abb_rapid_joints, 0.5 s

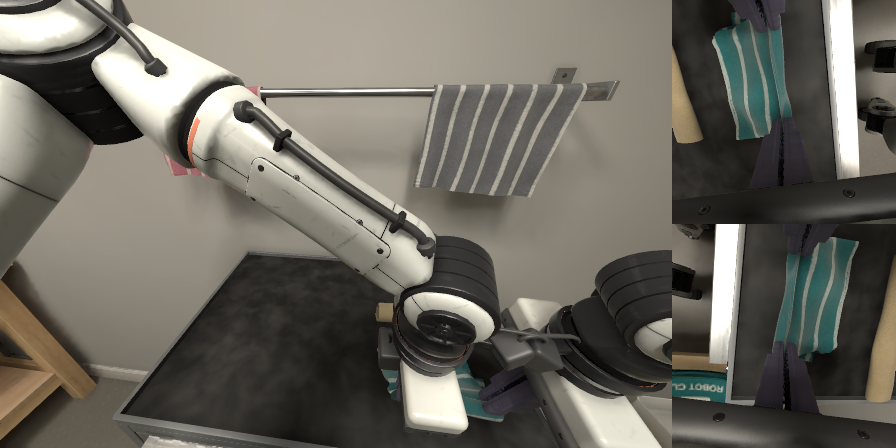R joints 93 50 -81 132 88 -90 -17, 375 -151 1025, 20 9 -98, 97 14 21, 3. L joints 132 3 -115 113 111 -58 16, 357 -29 1026, 21 -2 -98, -97 -14 -21, 2. Torso joints 402. Base. Head 15 28. Camera 158 24 1400, 85 23 -47, 26 -97 0
T_ROB_R: MoveAbsJ [92.6,49.8,-81.4,131.5,87.7,-90.2,-17.1], vmax, fine, tool0;
T_ROB_R: g_MoveTo 2.9;
T_ROB_L: MoveAbsJ [131.7,2.6,-115.1,113.1,111.5,-57.9,16.0], vmax, fine, tool0;
T_ROB_L: g_MoveTo 2.2;
Set_torso [402.3];
Set_base [0.0,0.0,0.0];
Set_head [15.1,27.9];

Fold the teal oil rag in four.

T_ROB_R: MoveAbsJ [90.2,50.0,-82.3,131.6,94.5,-92.1,-16.5], vmax, fine, tool0;
T_ROB_R: g_MoveTo 3.6;
T_ROB_L: MoveAbsJ [126.3,3.4,-113.8,112.9,117.5,-57.5,13.0], vmax, fine, tool0;
T_ROB_L: g_MoveTo 3.3;
Set_base [-0.1,0.0,0.0];
